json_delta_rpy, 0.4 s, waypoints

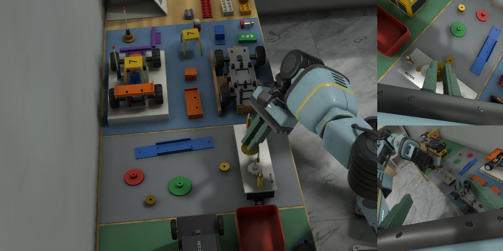R 409 -38 1157, 15 87 -48, 97 -22 -10, 110. L 467 369 895, 44 41 -80, 68 -73 1, 12. Base. Camera 373 1171 1887, 18 -63 -75, -97 -23 -5

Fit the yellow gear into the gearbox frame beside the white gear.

{"right": {"position": {"x": 0.1, "y": 0.0, "z": -0.3}}, "left": {"position": {"x": -18.7, "y": -10.1, "z": -5.9}, "rotation": {"roll": 0.0, "pitch": 0.0, "yaw": 1.0}, "grip": 0.00}}
